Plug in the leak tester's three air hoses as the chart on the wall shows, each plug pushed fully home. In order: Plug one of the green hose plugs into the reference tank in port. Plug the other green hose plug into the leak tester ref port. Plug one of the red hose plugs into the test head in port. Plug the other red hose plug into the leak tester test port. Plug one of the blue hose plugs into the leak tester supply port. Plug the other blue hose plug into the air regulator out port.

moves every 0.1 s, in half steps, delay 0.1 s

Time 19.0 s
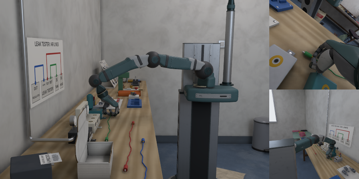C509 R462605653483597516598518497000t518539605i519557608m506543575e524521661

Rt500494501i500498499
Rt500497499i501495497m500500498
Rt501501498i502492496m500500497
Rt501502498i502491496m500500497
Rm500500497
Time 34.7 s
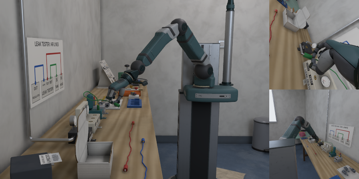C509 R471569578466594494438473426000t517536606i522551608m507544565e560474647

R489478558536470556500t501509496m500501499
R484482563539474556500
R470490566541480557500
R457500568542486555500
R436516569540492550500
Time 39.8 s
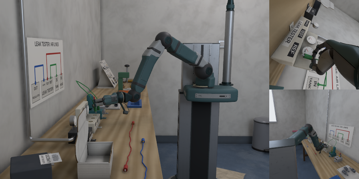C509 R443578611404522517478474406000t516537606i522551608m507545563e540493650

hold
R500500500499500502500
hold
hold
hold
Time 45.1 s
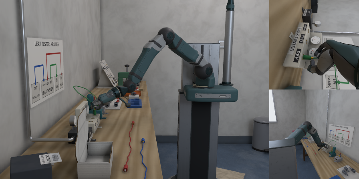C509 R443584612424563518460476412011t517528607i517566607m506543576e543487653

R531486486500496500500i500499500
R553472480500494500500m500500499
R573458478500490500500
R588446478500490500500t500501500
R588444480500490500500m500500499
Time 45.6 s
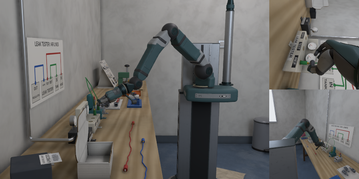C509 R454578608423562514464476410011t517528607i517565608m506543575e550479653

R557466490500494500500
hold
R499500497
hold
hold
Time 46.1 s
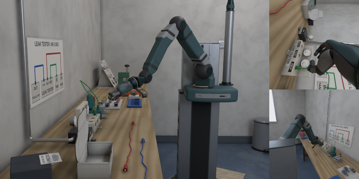C509 R466571605422562510469475408010t518529607i517565607m506543574e560471655

hold
hold
hold
B504500500
B514500500
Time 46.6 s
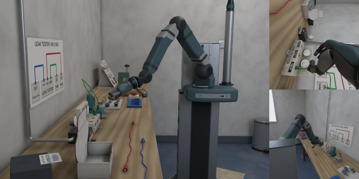C509 R467570605422562510469475408010t518529607i517565607m506543574e560471655

B529500500
B543500500
B552500499
B557500499
B556500499
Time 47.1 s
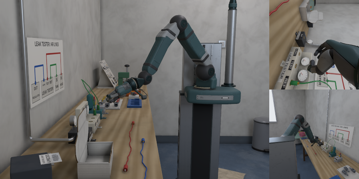C509 R465570588422562510469475408010t518529607i517565607m506543574e558471637

B552500500
B544500500
R501498503500500500500 B531500500
B516500500
hold
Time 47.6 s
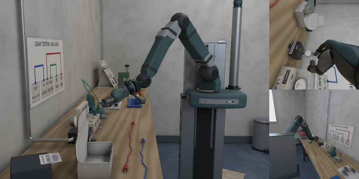C509 R463571562422562510469476408010t518529607i517565607m506543574e556471612

hold
hold
hold
hold
hold
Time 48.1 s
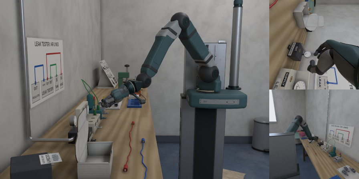C509 R463570561422562510469476408010t518529607i517565607m506543574e556471611

R526512515529492487500
R551522532556480473500
R556520538565474469500
R549518538564468466500
R543518537561464464500
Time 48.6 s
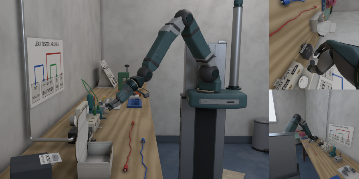C509 R471574567430568523479511403010t518529607i517565607m506543574e561467614

R540514538557462462500
R536510538553458462500
R531510537550454460500
R529508538544452457500
R526506539540450452500
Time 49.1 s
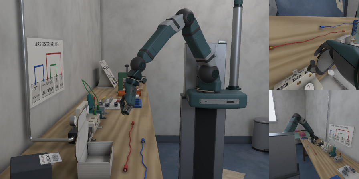C509 R483578578443574536527559424010t518529607i517565607m506543574e562466614

R522506541535448449500
R520508540529450447500
R522512541522450443500
R521518543517452440500
R520530544509456438500
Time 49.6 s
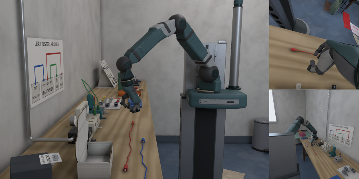C509 R490581589463585536582549469010t518529607i517565607m506543574e551475611

R520542544503460437500
R516554540498472448500
R509560531498484464500
R504540516500494481500
hold
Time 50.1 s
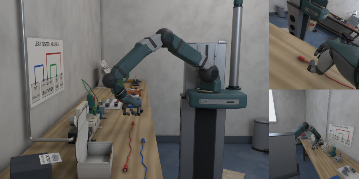C509 R496593601498595531600502500010t518529607i517565607m506543574e535492609

R503500499
hold
R500504500
R500522507500502500500
R502538515500504500500
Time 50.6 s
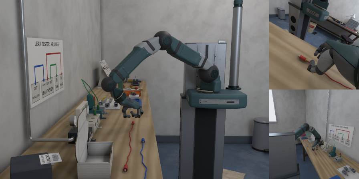C509 R496595601500595532600500500010t518529607i517565607m506543574e534494609

R503542518
R502534513499502502500
R501526510500502500500
R500520507500502500500
hold
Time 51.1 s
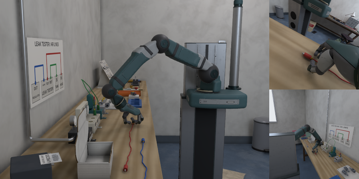C509 R497604605501595532600500497010t518529607i517565607m506543574e531499610

hold
R500500500
hold
Rt500504499i500495500
hold
R499500502t500504500i501495500
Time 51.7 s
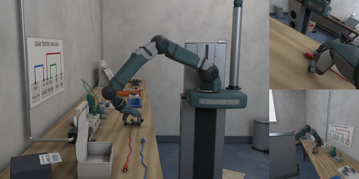C509 R497606605501595532600500497009t518530607i518564608m506543574e530499610

Ri501495500
Rt500502500i501495500
Rt500502500i500495500
Rt500503500i500495500
Rt500503500i500495500
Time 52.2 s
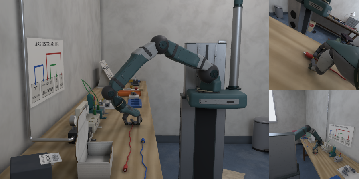C509 R496606606501595531600500497001t518534606i519557608m506543574e530499610

Rt500500499i500499499
Rt501502498i501498498m500500498
Rt501505497i501494497m500500497
Rt501504499i501496499m500500497
Rt500502499i500497499m500500497
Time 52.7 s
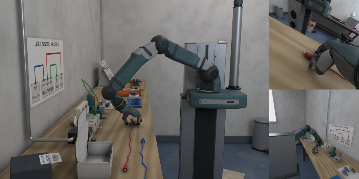C509 R496606606501595531600500497000t518536606i519554607m506543572e530499610

Rt500503499m500500497
R500496500i500497498m500500497
R500478500t501504498i501496498m500500497
R500456500m500500497
R498434499m500500497
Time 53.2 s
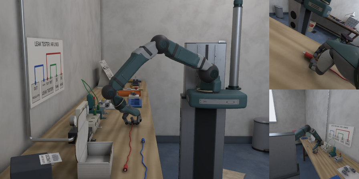C509 R496604605501595531600500497000t518535606i519553608m506543568e531498611

R498428499t500505498
R500452500m500501498
Ri500495498m500501498
Rt501506497i501495497
Rm500501499
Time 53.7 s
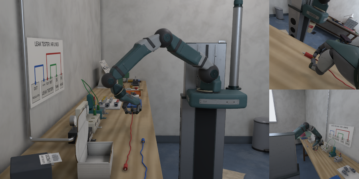C509 R496591605501595531600500497000t518536606i519553608m506544564e535491612

Ri501494497
Rt501507497
B499500500
B491500500
B477500500
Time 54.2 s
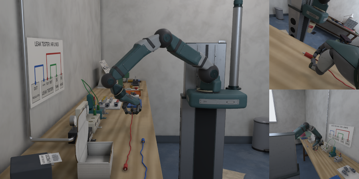C509 R496591605501595532600500497000t518536606i519553608m506545563e535491612

R500498504 B462500500
Rt501508496i502493496 B451500500
B446500499
Ri501493496 B449500499
B457500500
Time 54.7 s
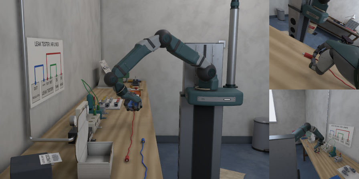C509 R498591627501595531600500497000t518537606i521553608m506545563e537491633

B469500500
Rt501508496i501492495 B484500500
hold
hold
Rt502509496
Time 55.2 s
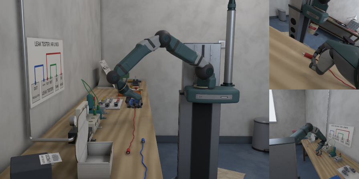C509 R499591641501595531600500496000t517537606i519553608m506545563e538491648

hold
hold
hold
hold
R494498553499516509500
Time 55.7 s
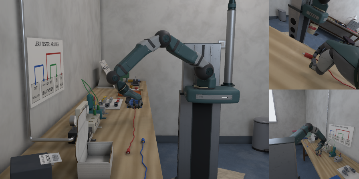C509 R499591640501595531600500497000t517537606i519553608m506545563e538491647

R490498603498532520500
R491494629498540531500
R496492625500544539500
R492484607505546547500
R484478586506548552500
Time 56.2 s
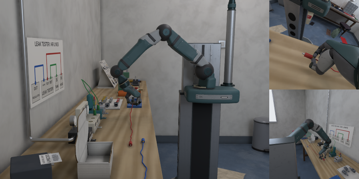C509 R496590666489594531593521469000t517537606i519553608m506545563e543480664

R472472555508548553500
R459466529507548555500
R450460510502546555500
R444456500500546556500
R447458492494544557500
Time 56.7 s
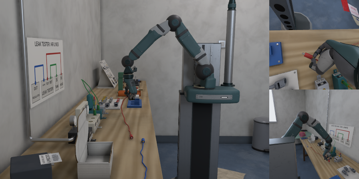C509 R486582681462579547548561437000t517537606i519553608m506545563e558467672

R451462489489540558500
R454464487485534561500
R458466484483530564500
R465470481479526567500
R467474481477522566500
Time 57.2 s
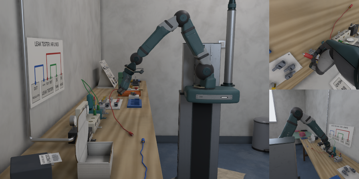C509 R472570679443559557485561422000t517537606i519553608m506545563e569461672

R464476479475518566500
R460484477473514565500
R447496476473510565500
R433510476472506563500
R432524481480502546500
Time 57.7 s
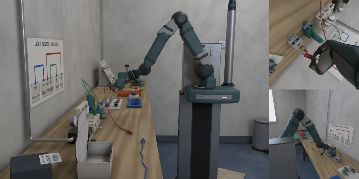C509 R460564674424532557446517418000t517537606i519553608m506545563e562464671

R444528485489500531500
R468518491495500516500
hold
R499502497
R501502498
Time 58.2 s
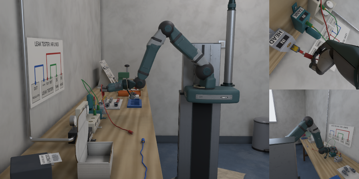C509 R448568671419518555443494418000t517537606i519553608m506545563e546476669

hold
hold
hold
hold
R485530505487502495500
R473558507475506492500
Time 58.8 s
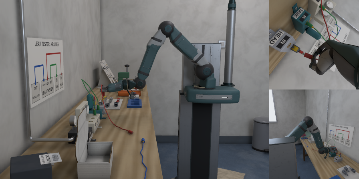C509 R448568671418518555443494418000t517537606i519553608m506545563e546476669

R477560507481504493500
R491546504490502497500
R498524499
hold
hold
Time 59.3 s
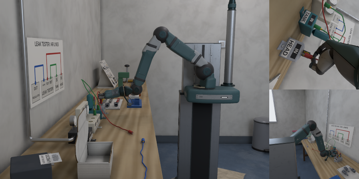C509 R444581673421529554440486421000t517537606i519553608m506545563e538485670

hold
R503498499
R504500500
hold
R500504500
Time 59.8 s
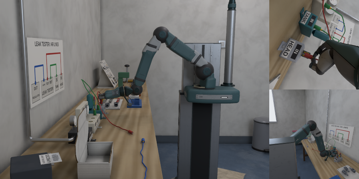C509 R445581672421529554440486421000t517537606i519553608m506545563e538485670

R500506500
R500506500497500498500
R499502502486504485500
R496500502475508471500
R495500501467512462500
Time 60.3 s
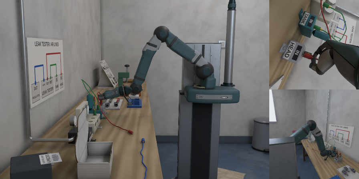C509 R444582673425539553438485423000t517537606i519553608m506545563e539484670

R495502501467514462500
R500506500479510476500
R501508498
R501508498499500497500
hold
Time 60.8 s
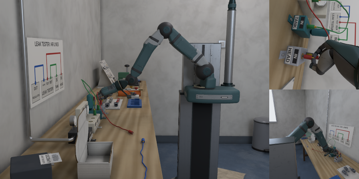C509 R444583673440563549429486431000t516537606i519553608m506545563e544478671

hold
R503516499t503511494i502490494
R505522499t503513493i502488493
R505528499
R506536501i502487492
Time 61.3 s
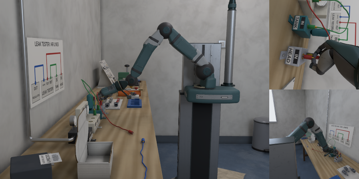C509 R444584673440563549429485431000t516537606i520553608m506545563e543478671

R503534502t503513492
R503536502
hold
R504534500
R503522499
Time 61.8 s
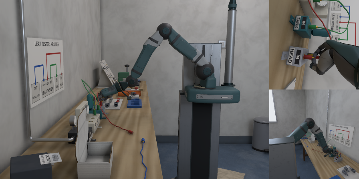C509 R444585673439563548429484431000t516537606i520553606m506545563e542479671

R503510499
R501502498
R500498500
R500496500
hold
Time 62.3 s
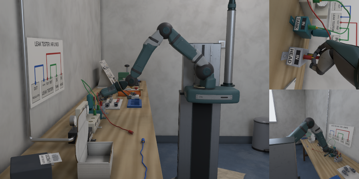C509 R444585672441564548429486431000t516537606i520552607m506545563e543479671

hold
Rt503512493i501490493
Rt502504497i500499497m500499505
Rt502496500i499509499m500499508
Rt501492500i498512500m500500508
Rt501491500i498513501m500500508
Rt500494500i498506501m500500507
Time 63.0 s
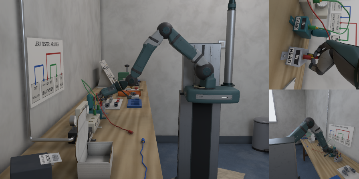C509 R444584672440564549429486431006t517532606i519562607m506544571e544478670

Rt500498500m500500506
hold
R506498494t500501500i500499500
R516490484500498500500m500500501
R534480474500494500500
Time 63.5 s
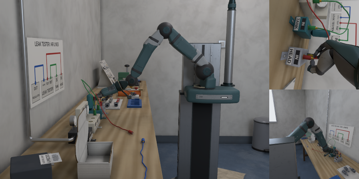C509 R445584672440564548429486431011t517528606i517566608m506544577e544478670

R555466465500492500500m500500498
R571454463500492500500m500499498
R582442463500492500500m500500498
R569452474501494498500m500500498
R535478488
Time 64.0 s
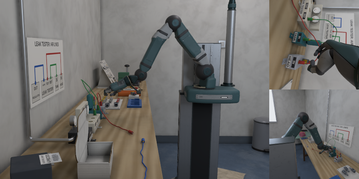C509 R462572662436563544435486426010t517529606i517565608m506543575e562464668

hold
hold
R500500500500500500500
R512504479493500496500
R532514442484498488500
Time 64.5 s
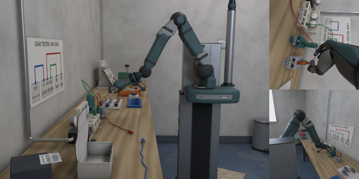C509 R465571661436564544435486425010t517529606i518565608m506543574e563464668

R544520414475496483500
R547520400473496479500
R542518394470498475500
R537514390470500473500
R533510385471502471500
